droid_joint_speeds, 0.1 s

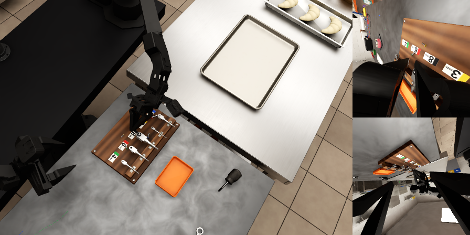R joints 29 -22 136 67 31 -83, 327 -214 130, 39 75 -53, -89 46 1, 66. L joints 44 31 75 49 45 12, 420 -29 69, 2 -76 -64, 10 64 -76, 12. Camera 610 -326 909, -11 43 -90, 86 49 13

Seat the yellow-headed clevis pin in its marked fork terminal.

[0.00, 0.00, 0.00, 0.00, 0.00, 0.00, 0.00, 0.04, 0.15, -0.29, -0.25, 0.38, 2.13, 0.82]
